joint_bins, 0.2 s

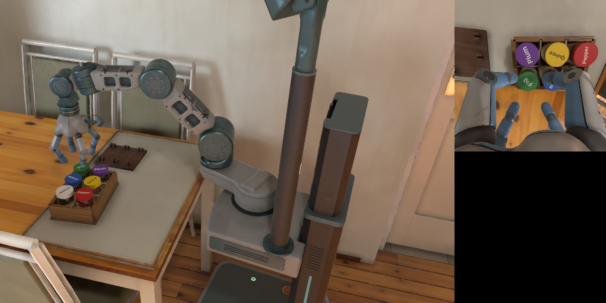R joints 16 -34 35 68 0 77 -40, 664 97 157, 0 0 -100, 53 85 0, 72, tips 0 -46 157, 46 0 157, 0 46 157, -45 0 157. Torso joints 480. Base. Camera -196 1016 951, 28 -79 -55, -93 -36 4

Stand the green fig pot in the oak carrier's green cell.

113 142 129 99 127 156 131 115 128 128 128 128 128 128 128 128 128 128 128 128 128 128 128 128
